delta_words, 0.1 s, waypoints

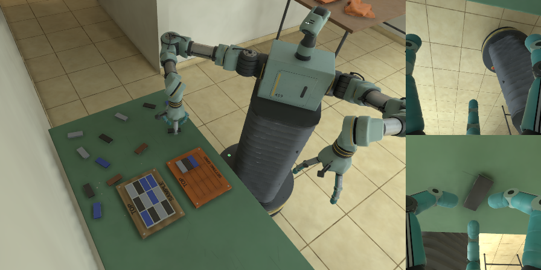R -53 994 887, 0 100 0, -11 0 99, 44, tips 0 -30 132, 26 15 132, -26 15 132. L 449 752 480, 0 100 0, -96 0 29, 142, tips 0 82 147, 71 -41 147, -71 -41 147. Base. Camera 1830, 6 76 65, 100 -8 0

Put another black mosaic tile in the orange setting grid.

R left 4 down 6 away 8 ccw 3 open 1t500499500i500500500m500500500 L right 1 near 1 B500500501
